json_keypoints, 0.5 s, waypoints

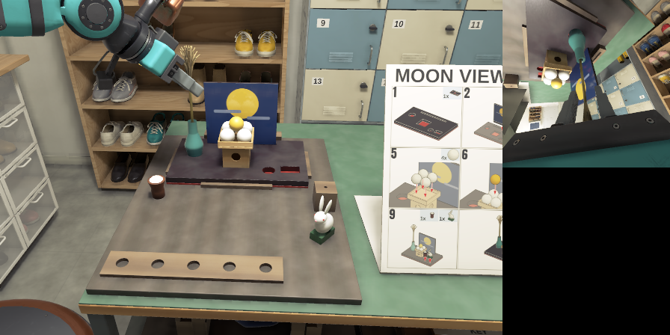R 365 450 175, 36 61 -71, -85 53 2, 32. Camera 729 -166 433, -31 79 -53, 93 36 0
{"arm": {"points": [322.3, 376.8, 260.2, 387.2, 436.1, 174.5, 343.0, 463.4, 175.7]}}

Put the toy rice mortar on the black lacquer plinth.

{"arm": {"points": [306.7, 320.2, 283.1, 378.5, 357.8, 188.2, 325.2, 400.8, 189.6]}}
